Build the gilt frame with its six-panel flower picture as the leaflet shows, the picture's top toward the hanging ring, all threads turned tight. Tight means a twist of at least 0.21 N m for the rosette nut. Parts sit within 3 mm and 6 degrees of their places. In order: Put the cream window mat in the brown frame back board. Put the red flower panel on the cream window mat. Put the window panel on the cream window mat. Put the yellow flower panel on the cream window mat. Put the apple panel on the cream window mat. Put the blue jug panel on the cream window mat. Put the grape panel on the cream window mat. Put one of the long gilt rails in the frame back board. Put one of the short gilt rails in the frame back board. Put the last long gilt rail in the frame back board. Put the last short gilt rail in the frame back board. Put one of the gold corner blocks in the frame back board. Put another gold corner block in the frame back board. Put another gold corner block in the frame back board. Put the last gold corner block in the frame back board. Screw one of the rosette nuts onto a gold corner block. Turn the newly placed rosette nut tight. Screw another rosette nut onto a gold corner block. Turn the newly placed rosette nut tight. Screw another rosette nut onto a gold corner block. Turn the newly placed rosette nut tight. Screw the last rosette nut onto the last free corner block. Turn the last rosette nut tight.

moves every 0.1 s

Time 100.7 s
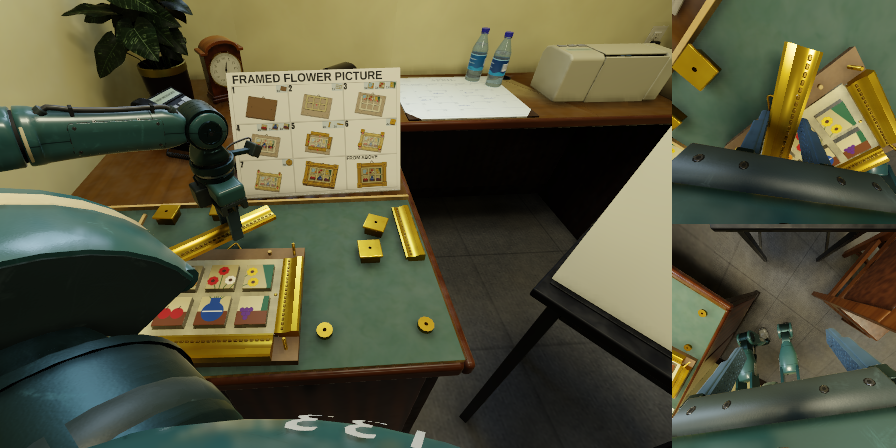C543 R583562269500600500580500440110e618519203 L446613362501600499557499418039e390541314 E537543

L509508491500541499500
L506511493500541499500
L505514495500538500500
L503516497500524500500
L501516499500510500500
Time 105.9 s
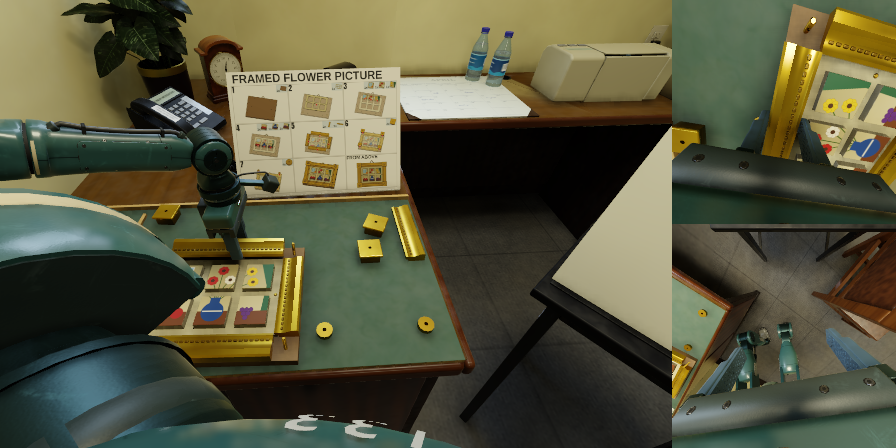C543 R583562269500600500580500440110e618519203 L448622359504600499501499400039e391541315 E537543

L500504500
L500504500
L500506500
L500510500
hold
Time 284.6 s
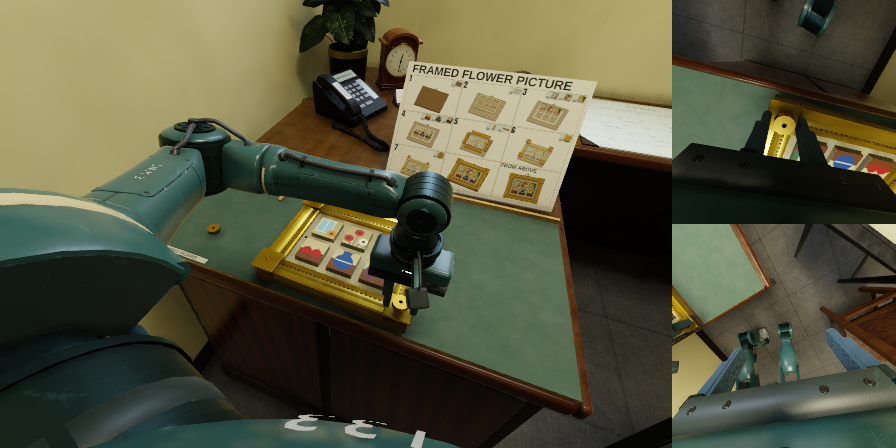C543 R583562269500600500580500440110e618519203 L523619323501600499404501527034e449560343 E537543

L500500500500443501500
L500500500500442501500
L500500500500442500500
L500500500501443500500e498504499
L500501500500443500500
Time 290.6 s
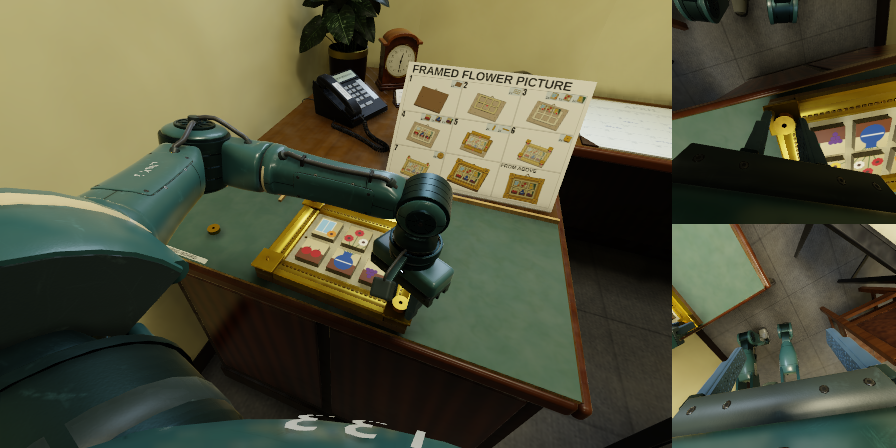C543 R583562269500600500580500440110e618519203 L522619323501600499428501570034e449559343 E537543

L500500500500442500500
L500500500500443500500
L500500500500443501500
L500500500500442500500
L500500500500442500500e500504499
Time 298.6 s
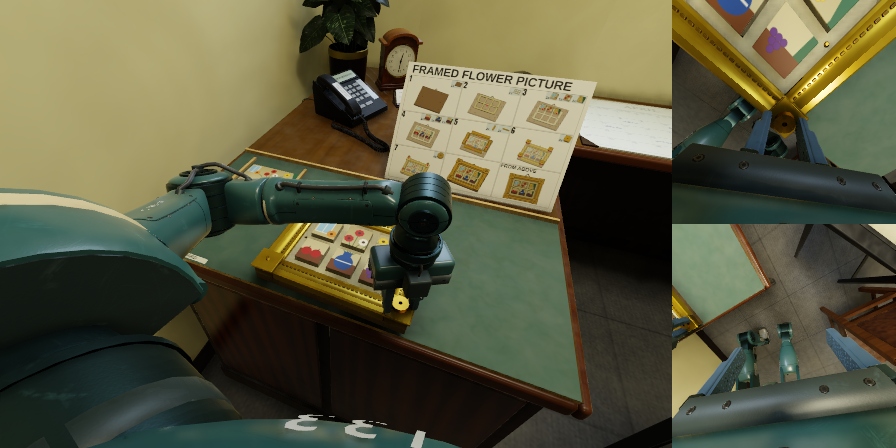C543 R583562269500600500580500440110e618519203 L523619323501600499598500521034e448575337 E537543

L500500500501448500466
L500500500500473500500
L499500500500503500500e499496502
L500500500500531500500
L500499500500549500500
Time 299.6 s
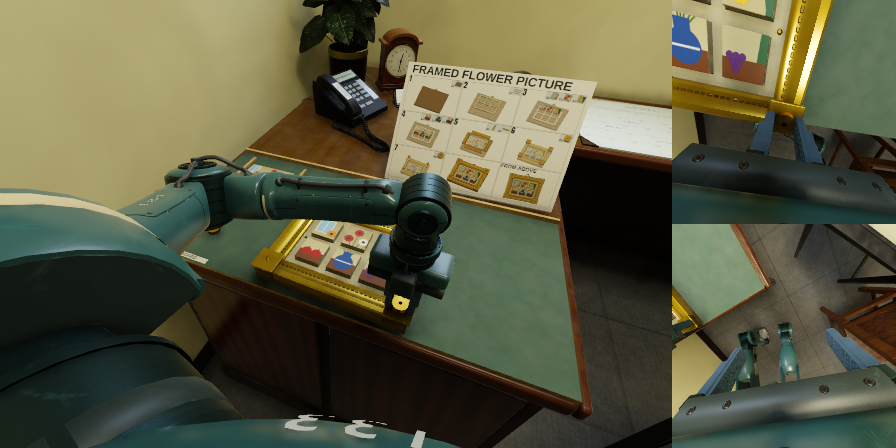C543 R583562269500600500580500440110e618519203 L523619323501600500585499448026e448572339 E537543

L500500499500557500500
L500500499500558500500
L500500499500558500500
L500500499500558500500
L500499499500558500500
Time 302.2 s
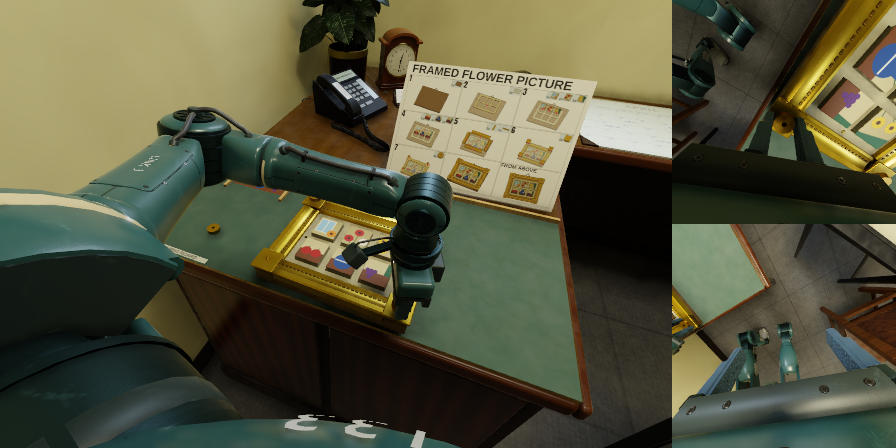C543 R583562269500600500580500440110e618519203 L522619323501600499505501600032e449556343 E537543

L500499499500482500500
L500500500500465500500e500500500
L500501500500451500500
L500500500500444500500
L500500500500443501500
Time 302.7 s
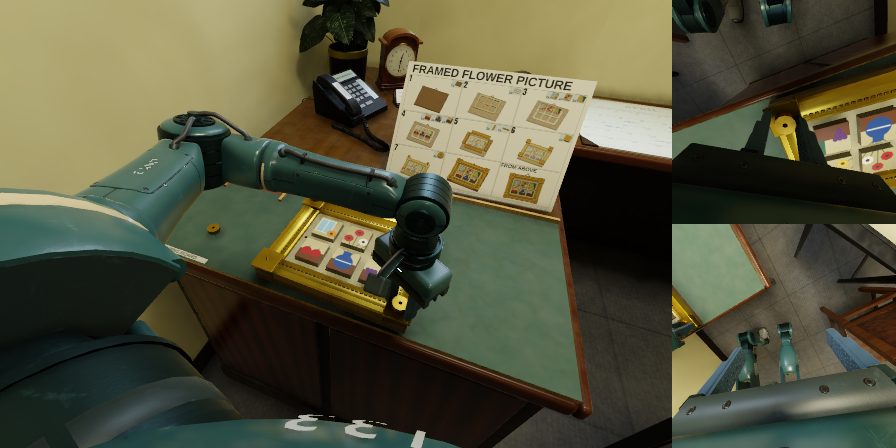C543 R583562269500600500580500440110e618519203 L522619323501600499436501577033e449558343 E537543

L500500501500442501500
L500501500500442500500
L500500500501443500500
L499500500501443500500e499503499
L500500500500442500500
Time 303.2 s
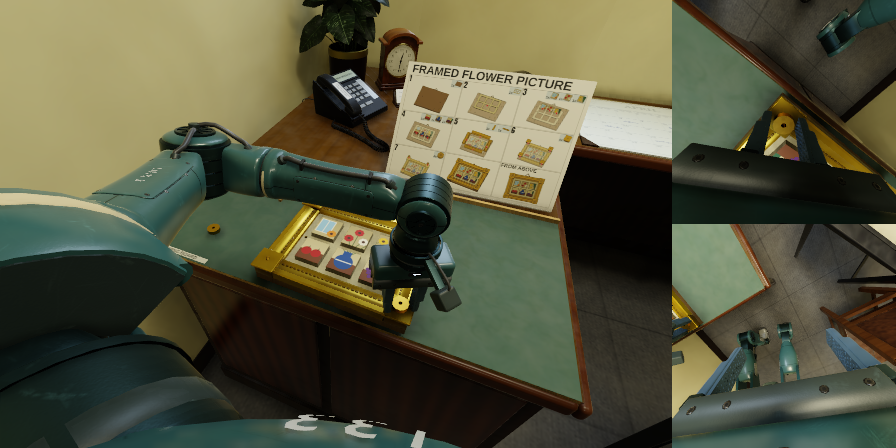C543 R583562269500600500580500440110e618519203 L522619323501600500401501485033e449561342 E537543

L500500500500442500500
L500500500500442500500
L500500500500443500500
L500500500500443500500
L500500500500443500500e501506498
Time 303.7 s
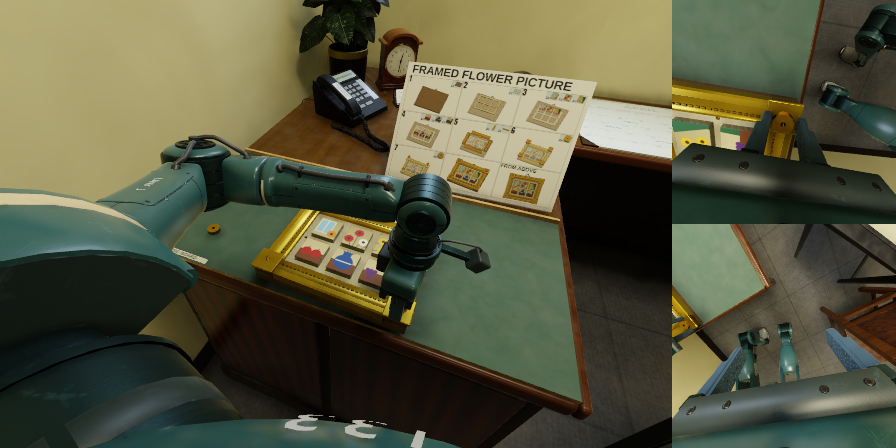C543 R583562269500600500580500440110e618519203 L522619323501600500462500407033e448565341 E537543

L500500500500442500500
L500500500500442500500
L500500500500442500500
L500500500500443500500
L500500500500443500500e500506498
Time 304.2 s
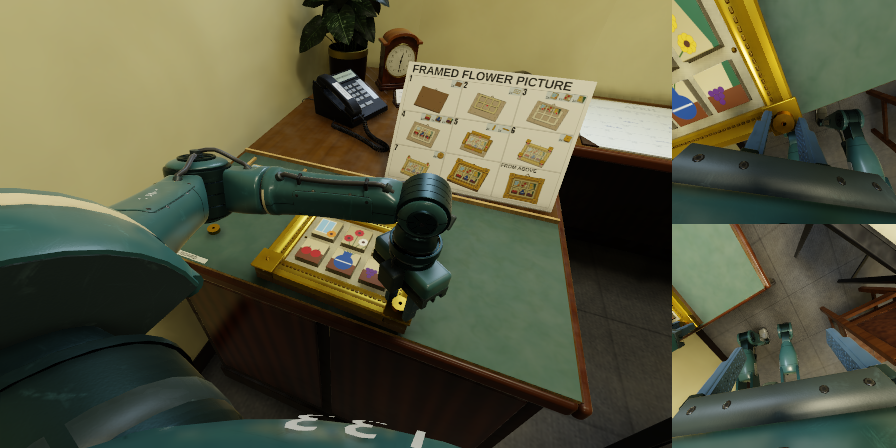C543 R583562269500600500580500440110e618519203 L522619323501600499560499420033e448570340 E537543

L500500500500442500500
L500500500500442500500
L500500500500442500500
L500500500500443500500
L500500500500443500500e500508496
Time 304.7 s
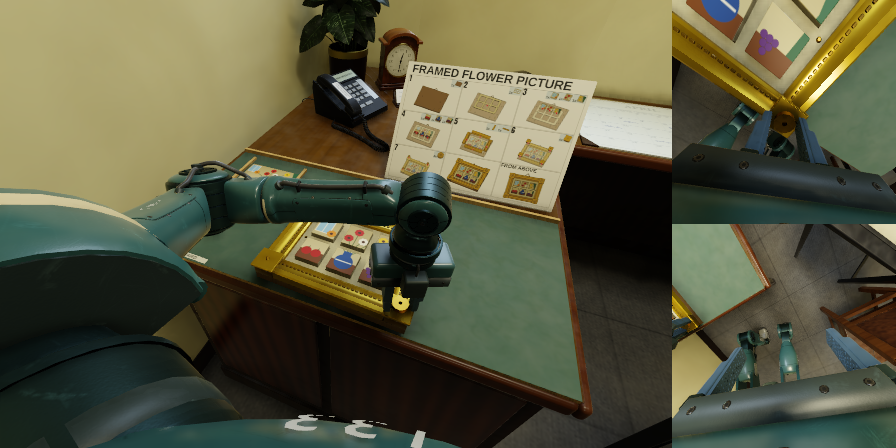C543 R583562269500600500580500440110e618519203 L522619323501600499599499510033e448574338 E537543

L500501500500443500500
L500500500500447500466
L499501500500473500500
L500500500500503500500
L499500500500532501500
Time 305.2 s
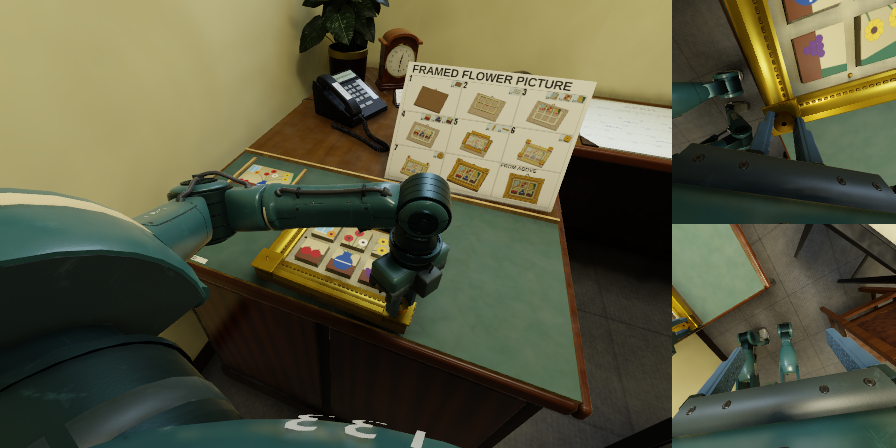C543 R583562269500600500580500440110e618519203 L523619323501600499585500553027e448577336 E537543

L499500500500549500500
L499500500500557500500e499487506
L499500500500558500500
L500500500500558500500
L500500500500558500500
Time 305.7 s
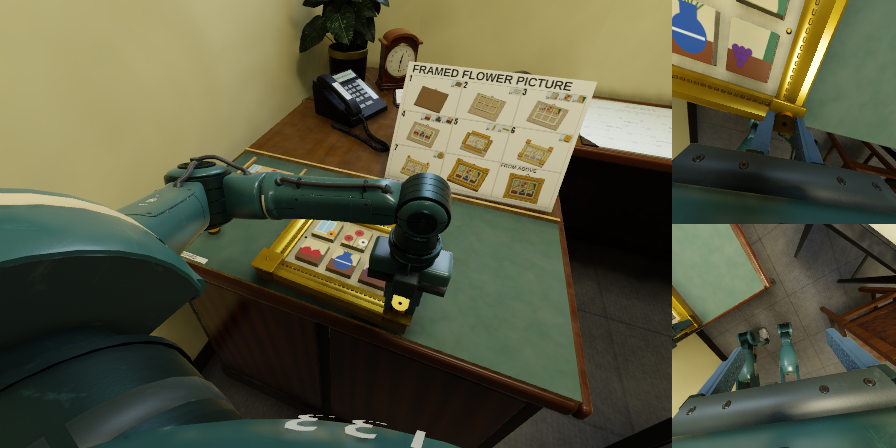C543 R583562269500600500580500440110e618519203 L522619323501600499590499456027e448572339 E537543

L500500500500559500500
L500500500500559500500
L500500500500558500500e501489504
L500500499500558500500
L500500499500558500500
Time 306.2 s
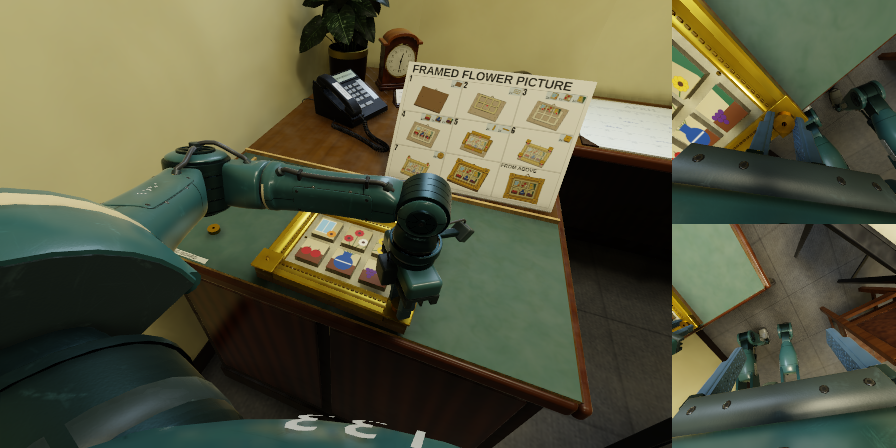C543 R583562269500600500580500440110e618519203 L522619323501600499508499400027e448567340 E537543

L501500499500558500500
L501500499500559500500
L501500499500559500500
L501500499500558500500
L501500499500558500500e501490503
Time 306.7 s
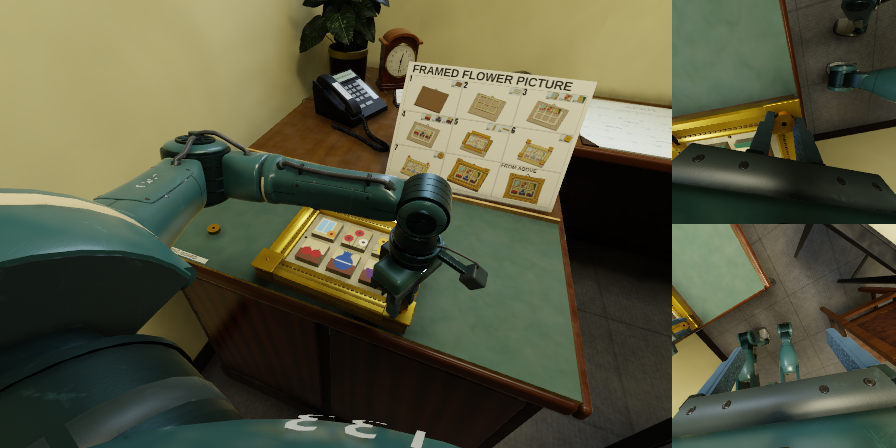C543 R583562269500600500580500440110e618519203 L522619323501600500418500443027e448564341 E537543

L500500498499558500500
L500500498499558500500
L500500498499559500500
L500499498500558500500
L500499498500552500500
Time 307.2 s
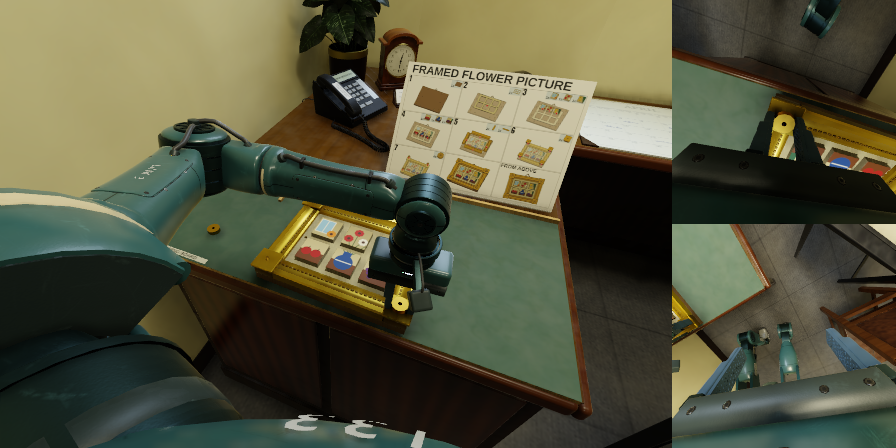C543 R583562269500600500580500440110e618519203 L522619323501600500409501541027e449560342 E537543

L500499498500546500500
L500499498499543500500
L500499498499543500500
L501499499500543500500e502492502
L501499500500542500500
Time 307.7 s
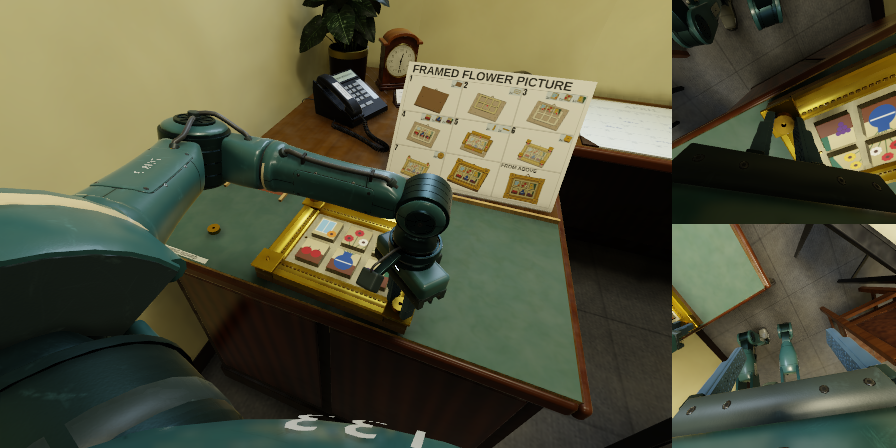C543 R583562269500600500580500440110e618519203 L522619323500600500462501593025e449557343 E537543

L501499499500542500500
L501499499500540500500
L501499499500526499500
L501500499500511499500
hold
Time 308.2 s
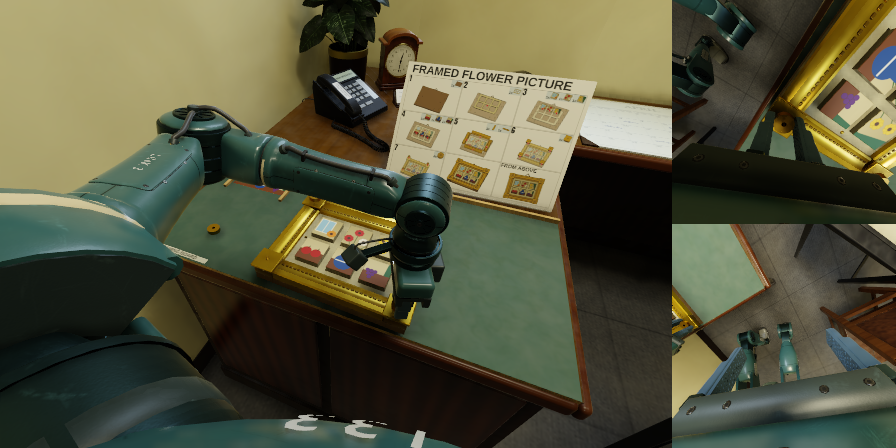C543 R583562269500600500580500440110e618519203 L522619323501600500505500600026e449556343 E537543

hold
L501500499499502500510
hold
hold
hold
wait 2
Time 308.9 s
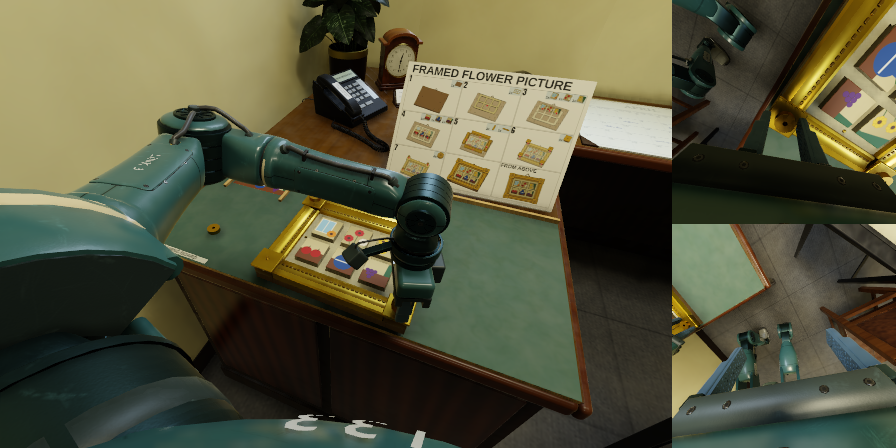C543 R583562269500600500580500440110e618519203 L523619323501600499507501600036e450556343 E537543

L496491502501497500505
L490483505501492500500
L479486513500480500500
L469495519500467500500
L463500522500460500500
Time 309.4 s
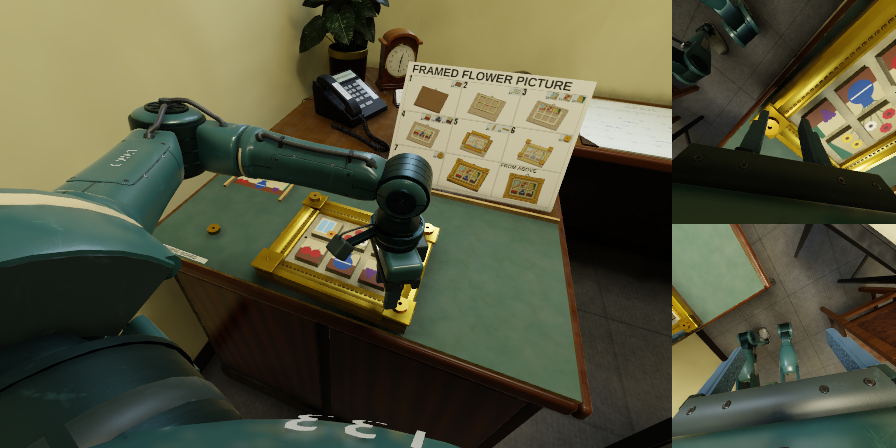C543 R583562269500600500580500440110e618519203 L515615328501600500480501598041e440554343 E537543

L462500523500458500500
L462500523500458500500
L462500523500459500500e461492487
L462500522500459500500e464489486
L462500522500459500500e465492484
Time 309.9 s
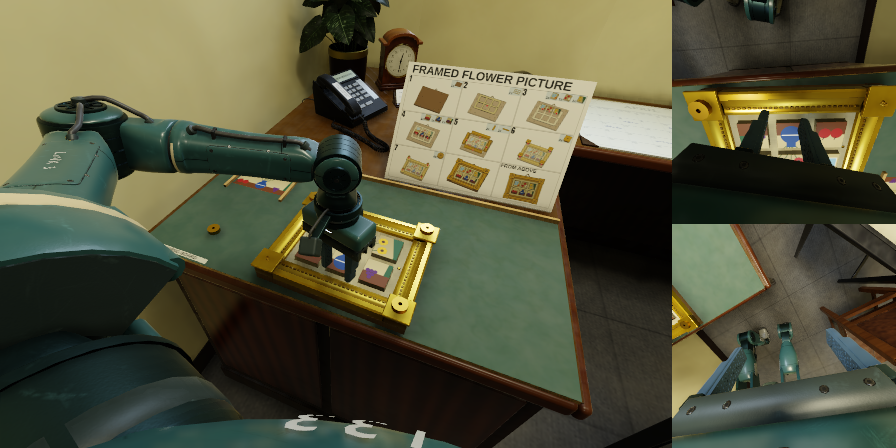C543 R583562269500600500580500440110e618519203 L495615340501600500418501558041e419550337 E537543

L462500522500459500500e468493483
L462500523500459501500
L462499523500459501500
L462500523500459500500
L462500522501459500500
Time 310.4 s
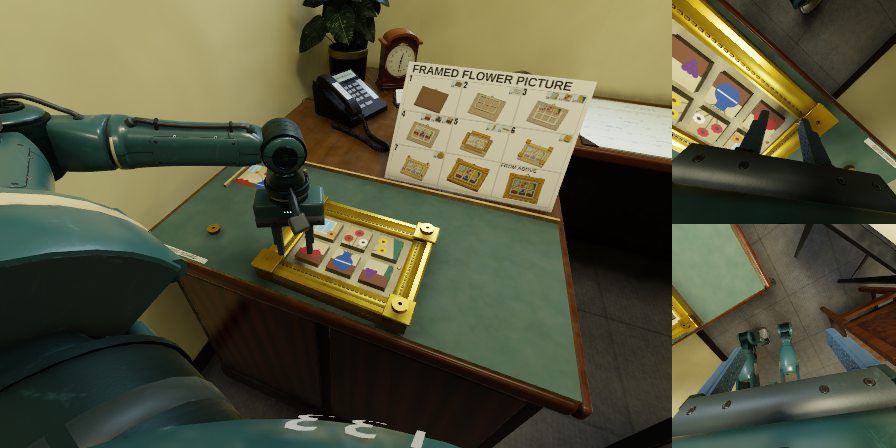C543 R583562269500600500580500440110e618519203 L476615352501600500401501487041e404547328 E537543

L462500523501459500500
L462499523500459500500
L462500523500459500500
L462500522500459501500
L462500522500459501500
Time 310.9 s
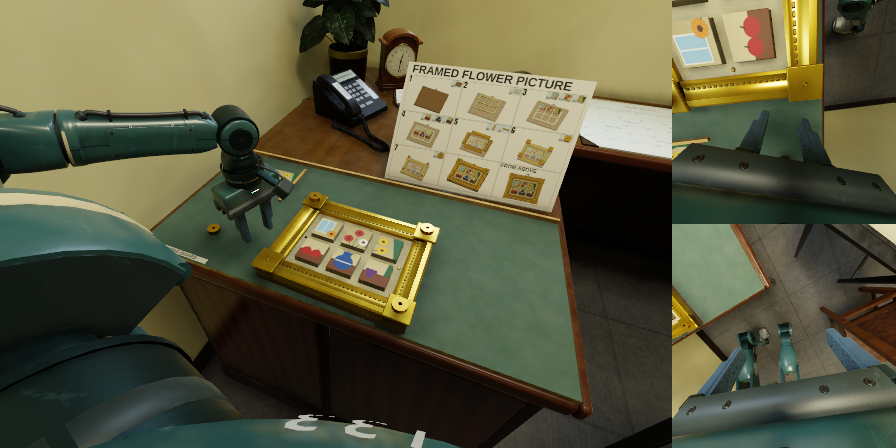C543 R583562269500600500580500440110e618519203 L456615364501600501436501423041e396544320 E537543

L463499522500459500500
L463500522500459500500
L462500522500459500500
L463501522500459500500
L465504521501460500500
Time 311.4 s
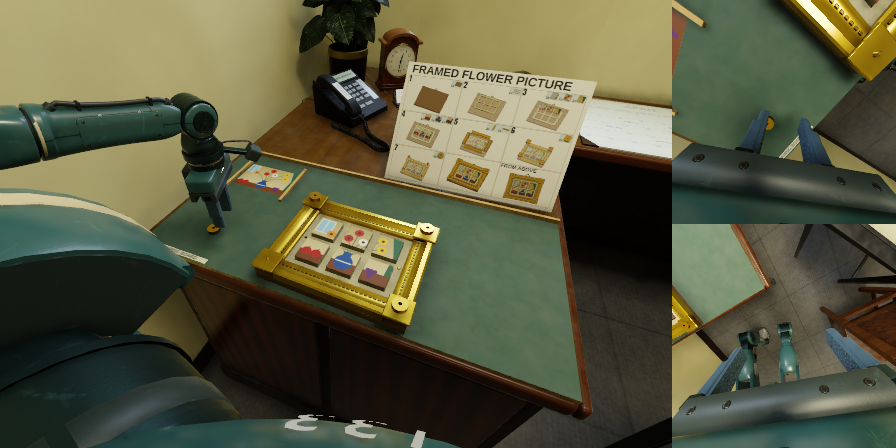C543 R583562269500600500580500440110e618519203 L436615375501600500505500400041e392542316 E537543

L470509518500464501500
L481514511500476501500
L493515505500488500500
L499510501
L500504500501499500500
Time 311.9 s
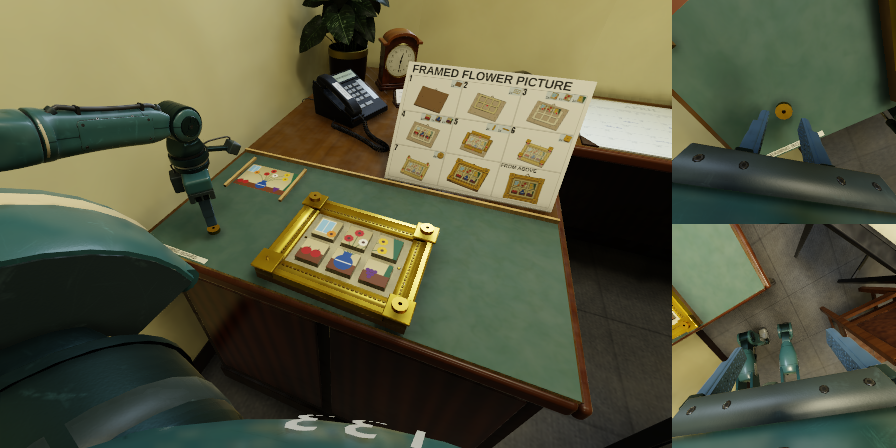C543 R583562269500600500580500440110e618519203 L428620381500600500542499409041e393543317 E537543

hold
hold
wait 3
L500499501
hold
hold
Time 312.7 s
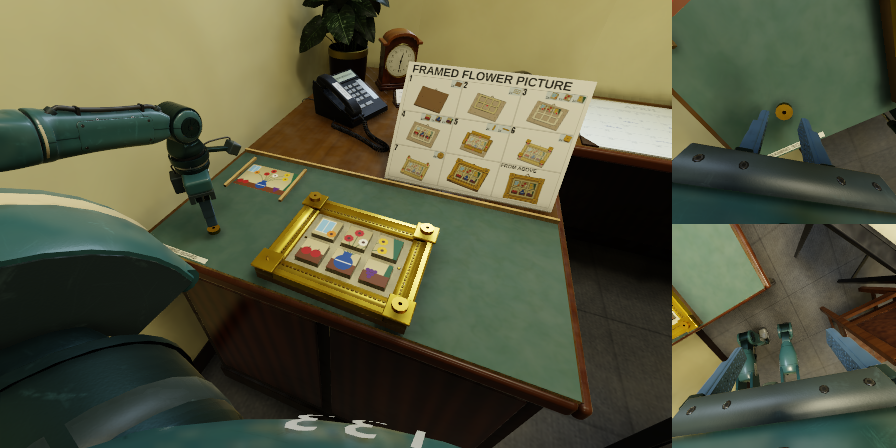C543 R583562269500600500580500440110e618519203 L428620381500600500542500409041e393543317 E537543

hold
L499508500499499500500
L499515499499498500500
L500519499499498500500
L500517499
L500515500
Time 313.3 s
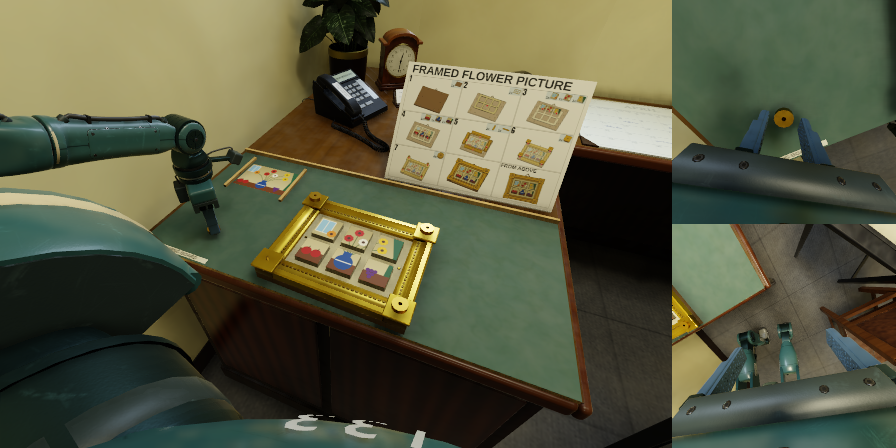C543 R583562269500600500580500440110e618519203 L428627381500600499544499410041e395544319 E537543

L500513499
L500508500
hold
hold
hold
L500500500500499500460
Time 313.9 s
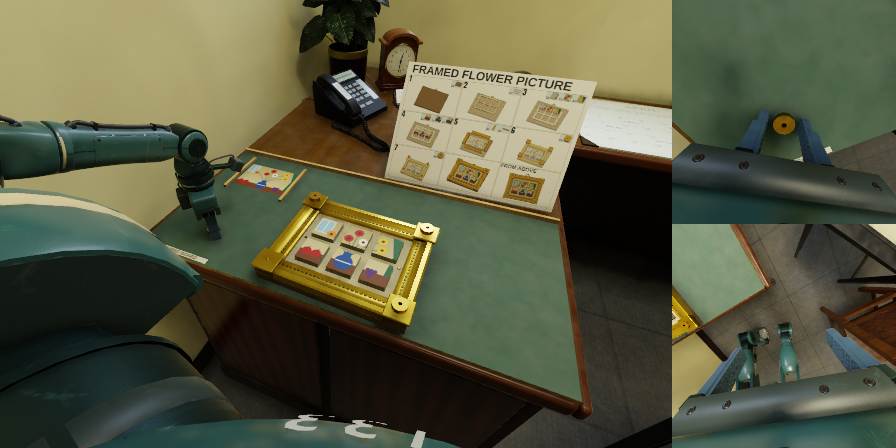C543 R583562269500600500580500440110e618519203 L428631381500600499544499410041e395545320 E537543

hold
hold
hold
hold
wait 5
L500488500
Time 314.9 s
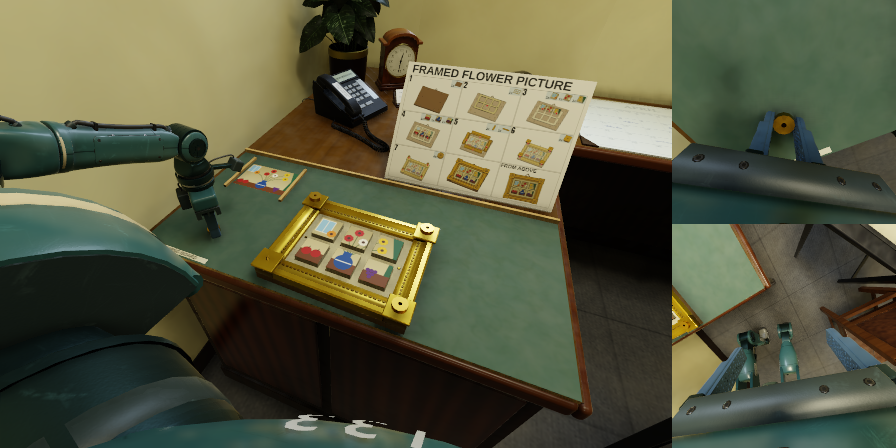C543 R583562269500600500580500440110e618519203 L428631381500600499545499411027e395545320 E537543

L501476499500498500500
L504465497500485500500
L509464493500471500500
L518472486500462500500
L526483479500460500500
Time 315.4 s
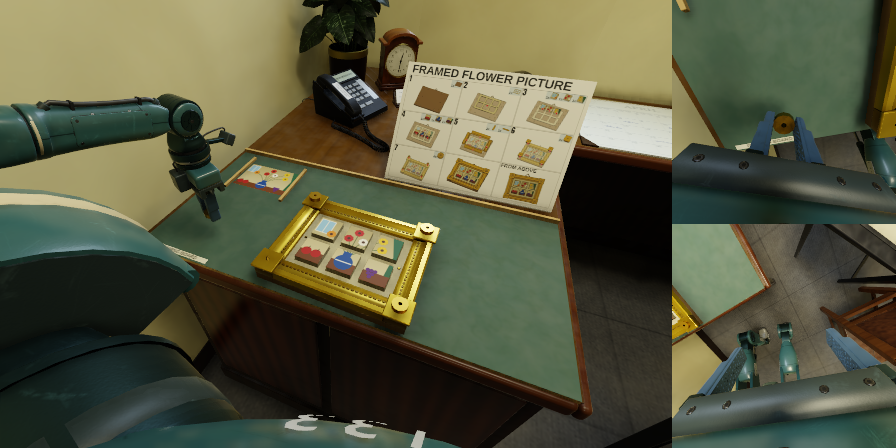C543 R583562269500600500580500440110e618519203 L432616378501600499573499431027e392542316 E537543

L532493475500460500500
L533498474500459500500
L533500474500459500500
L534500473500459500500
L534500473500459500500
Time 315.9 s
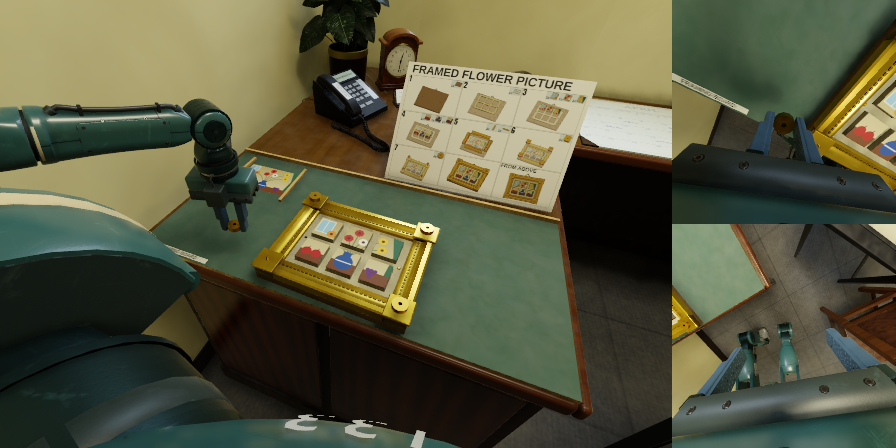C543 R583562269500600500580500440110e618519203 L448614364501600500600499496027e392542316 E537543

L534501474500460500500
L532501475500461500500
L530501476500463500500
L522505483500471500500
L513509490500481500500
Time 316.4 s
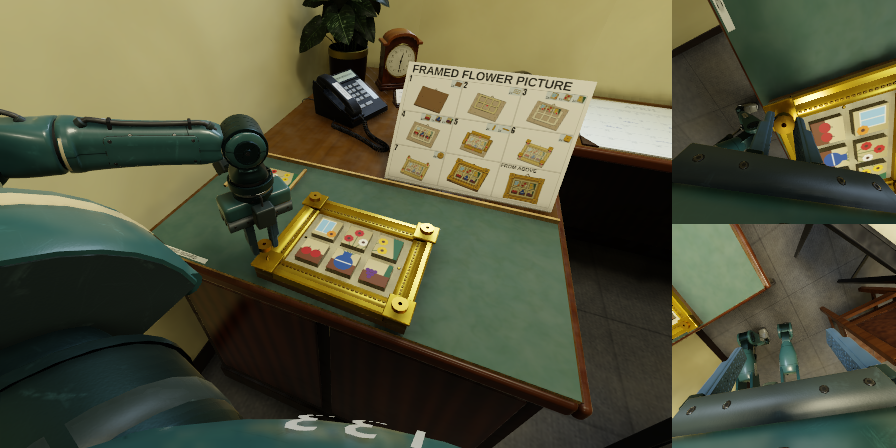C543 R583562269500600500580500440110e618519203 L464615352500600499582500557027e396545321 E537543

L504508496499491500500
L501503499
L500500500
hold
hold
L499500501501500500500
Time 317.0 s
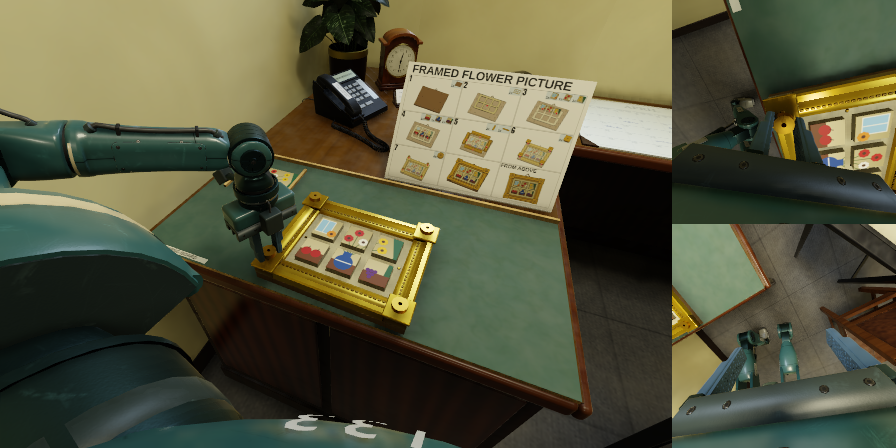C543 R583562269500600500580500440110e618519203 L465617350500600498577501564027e397545321 E537543

L498501501
L498501500
hold
hold
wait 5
L499501500500500499500
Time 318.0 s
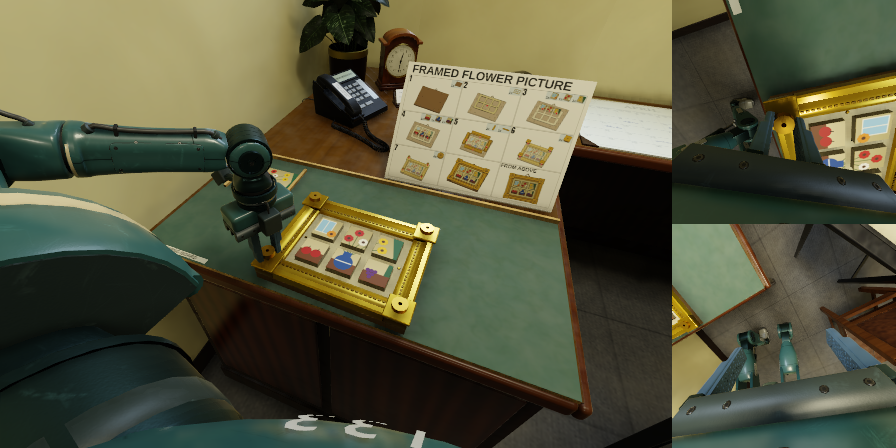C543 R583562269500600500580500440110e618519203 L464617351500600499577500564027e397545321 E537543

L498502500
L498503500
L499503500
L499504500
L500504500
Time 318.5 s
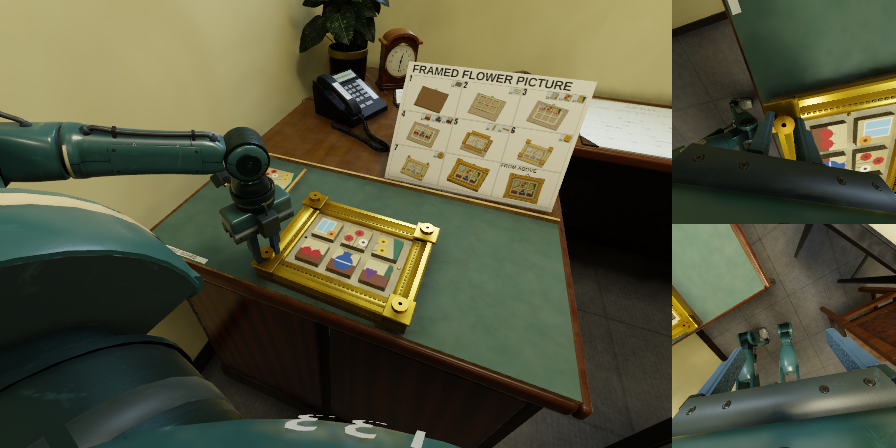C543 R583562269500600500580500440110e618519203 L464618351501600499577500564027e396545320 E537543

L500503500
hold
hold
L500501500500508500500
L500501500500518500500
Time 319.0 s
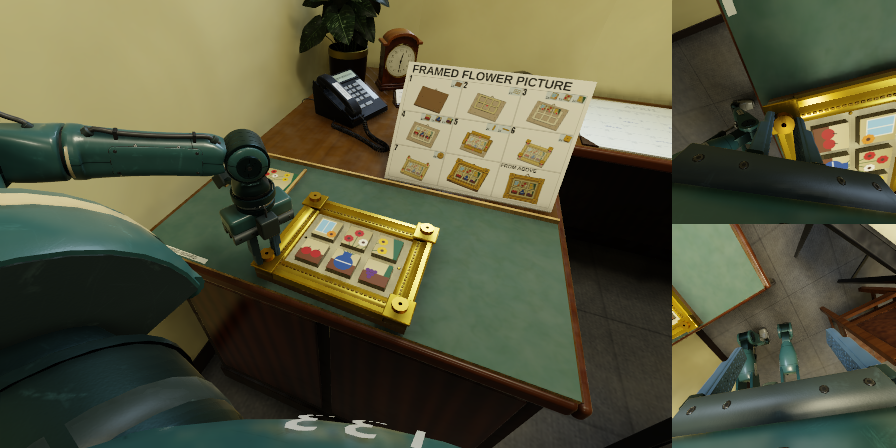C543 R583562269500600500580500440110e618519203 L464619351501600499581499558027e396545321 E537543

L500501500500533500500
L500501500500546500500
L500501500500553500500
L500501500500554500500
L500501500500554500500
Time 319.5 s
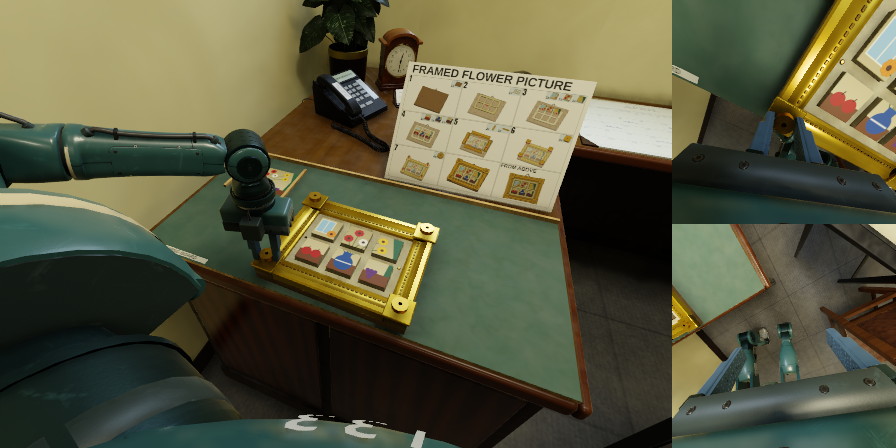C543 R583562269500600500580500440110e618519203 L464619351501600499598499479027e396545321 E537543

L500501500500554500500
L499501500500554500500
L499501500500554500500
L499501500500554500500
L499501500500554500500
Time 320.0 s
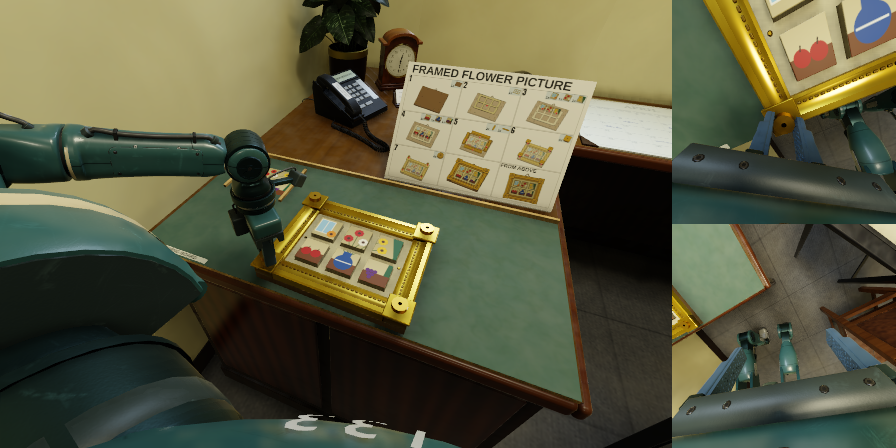C543 R583562269500600500580500440110e618519203 L464619351501600500538499408027e396545321 E537543

L499501500500554500500
L499501500500554500500
L499501500500554500500
L499501500500554500500
L499501500500554501500
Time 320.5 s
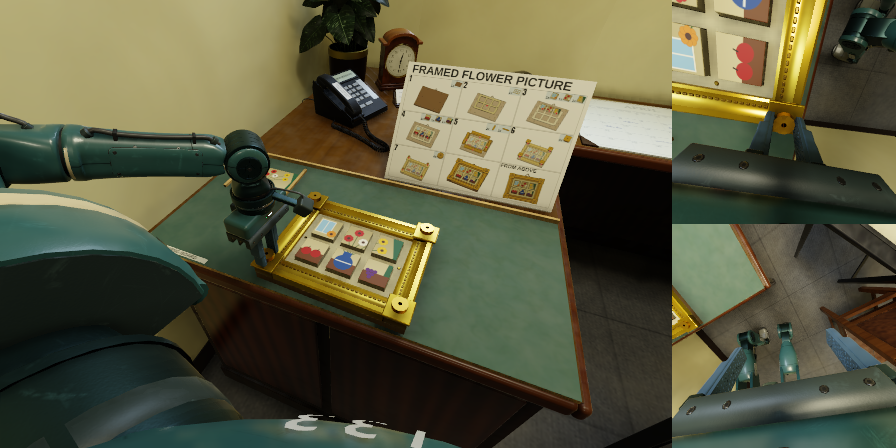C543 R583562269500600500580500440110e618519203 L464619351501600500446500416027e396545320 E537543

L499501500500554501500
L499501501500554500500
L499501501500554500500
L499501501500554500500
L499501501500554501500
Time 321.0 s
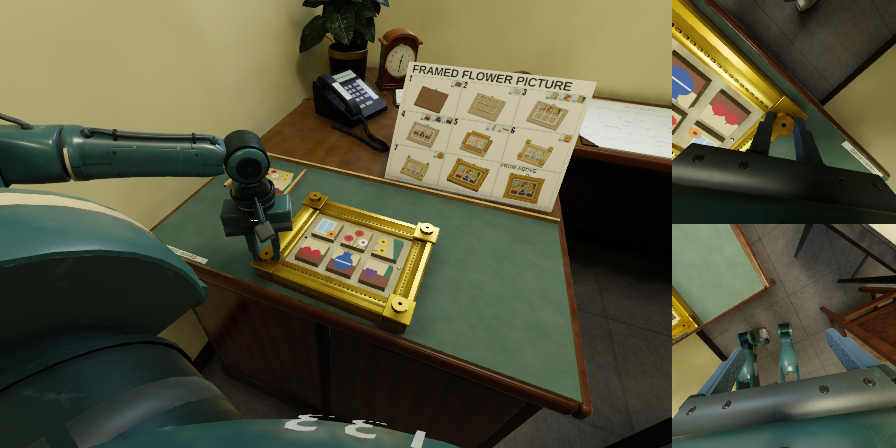C543 R583562269500600500580500440110e618519203 L464619351501600500400501497027e396546320 E537543

L500501501500554501500
L500501501500554500500
L500501501500554500500
L500501501500551500500
L500501501500533500500
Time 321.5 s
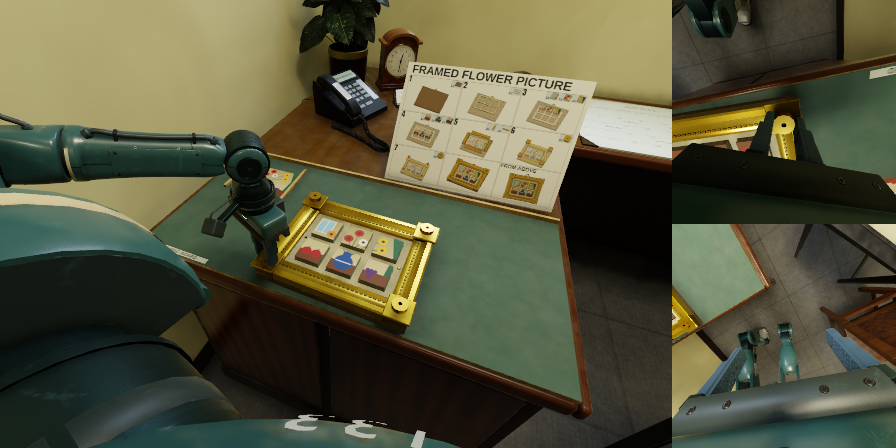C543 R583562269500600500580500440110e618519203 L464619351501600500437501578027e396546320 E537543

hold
hold
hold
L500501500500492500510
L500501500500482500507
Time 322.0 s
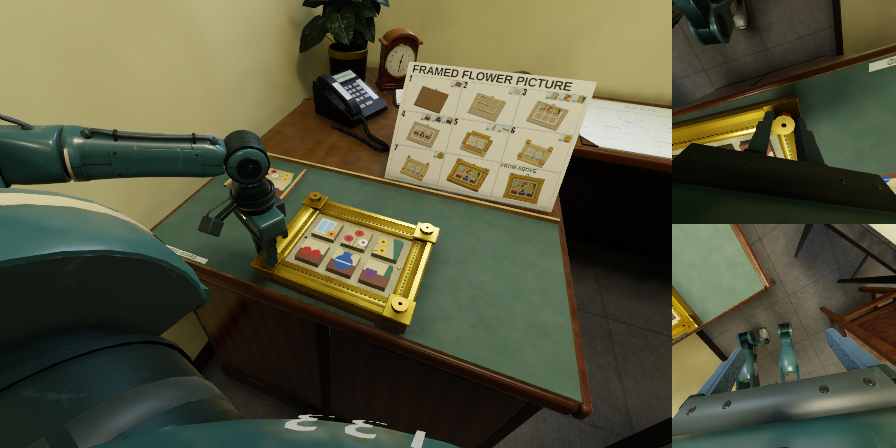C543 R583562269500600500580500440110e618519203 L464619350501600499436501576034e396546320 E537543

L500501500500465500500
L501500500500451500500
L501500500500444500500
L500500500500443500500
L500500500500442500500
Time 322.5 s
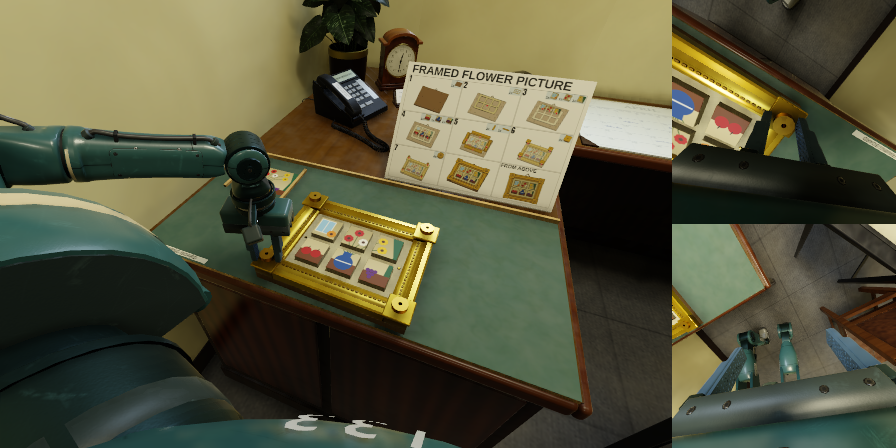C543 R583562269500600500580500440110e618519203 L464620350501600499400501498034e396546320 E537543

L500500500500442500500
L500500500500442500500
L500500500500443500500
L500500500500443501500
L500500500500442501500
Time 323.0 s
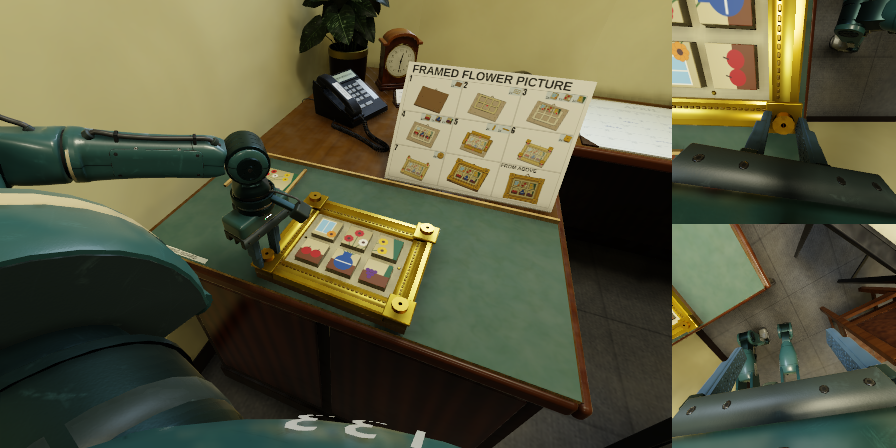C543 R583562269500600500580500440110e618519203 L464619350501600499451500413034e396546320 E537543

L500500500500442500500
L500500500501443500500
L500500500501443500500
L501500500500442500500
L500500500500442499500
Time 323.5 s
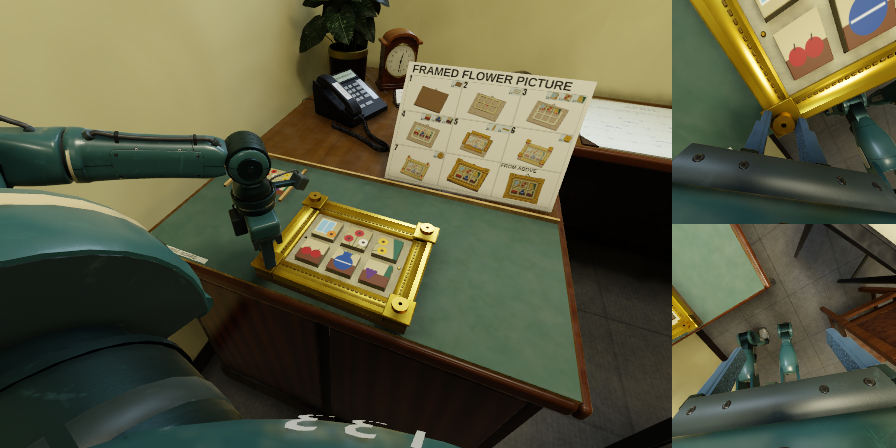C543 R583562269500600500580500440110e618519203 L464619350501600500549499413034e396546320 E537543

L500500500500442500500
L500500500500443500500
L500500500500443500500
L500500500500442500500
L500500500500442500500
